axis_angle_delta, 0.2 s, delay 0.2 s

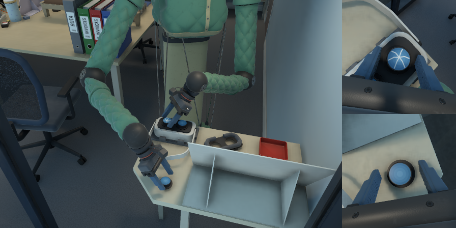R 846 -234 33, 26 45 -86, 87 -49 0, 66. L 573 -195 84, 13 -59 -80, -97 -23 1, 59. Camera 1489 -295 855, -77 10 -63, 12 99 0

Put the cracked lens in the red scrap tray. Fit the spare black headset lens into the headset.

right position: 0.1 0.0 -0.7; rotation: -0.03 -0.68 -0.74 0.1
left position: 0.0 0.0 0.1; rotation: 0.18 -0.90 -0.39 0.1
